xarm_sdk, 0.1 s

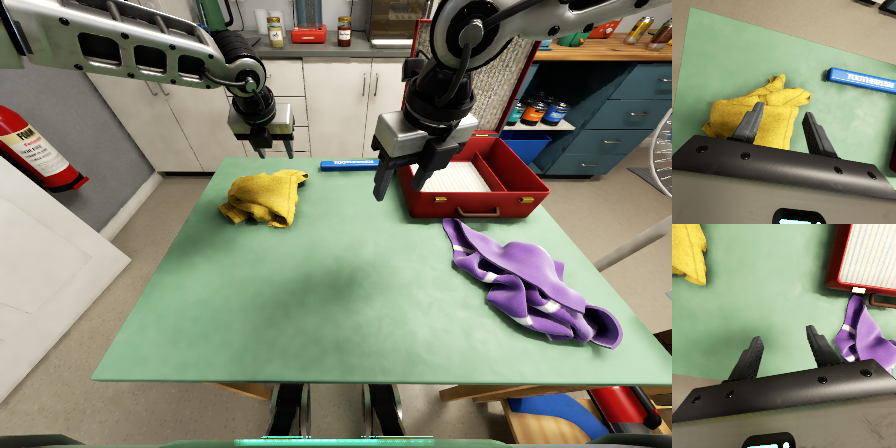R 400 -102 172, 17 6 -98, 34 -94 0, 60. L 585 138 123, 42 0 -91, -1 -100 0, 55. Base. Head 0 49. Camera 118 0 402, 66 0 -75, 0 -100 0
right.set_servo_cartesian([400.4, -101.7, 171.7, 179.7, -10.2, 20.0])
right.set_gripper_position(466)
left.set_servo_cartesian([584.9, 137.5, 123.3, -179.9, -25.1, -0.3])
left.set_gripper_position(424)
base.move(0.0, 0.0, 0.0)
head.move(-0.1, 48.6)

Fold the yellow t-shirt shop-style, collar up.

right.set_servo_cartesian([402.4, -94.1, 167.6, 180.2, -10.6, 22.0])
right.set_gripper_position(409)
left.set_servo_cartesian([586.5, 136.1, 121.3, -180.0, -24.9, -0.5])
left.set_gripper_position(386)
base.move(-0.1, 0.0, 0.0)
